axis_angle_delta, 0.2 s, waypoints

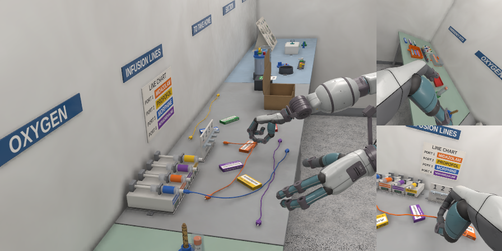R 739 -583 88, 41 26 -88, 89 -32 32, 0, tips 24 48 133, 28 65 136, 9 56 79. L 638 267 380, 75 -49 -44, -46 -87 18, 119, tips 21 13 152, 30 -130 154, 6 -130 154. Base. Camera 734 1191 907, 16 -91 -38, -99 -14 -7

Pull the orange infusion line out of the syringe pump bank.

right position: -1.5 -2.8 -3.4; rotation: -0.24 0.94 0.24 8.2; thumb: 0.0 0.4 -0.2; index: 0.1 -0.5 -0.3; middle: 0.0 0.0 0.1
left position: 0.0 0.0 0.0; rotation: 0.77 0.06 0.64 0.1
base: 0.0 0.0 0.0
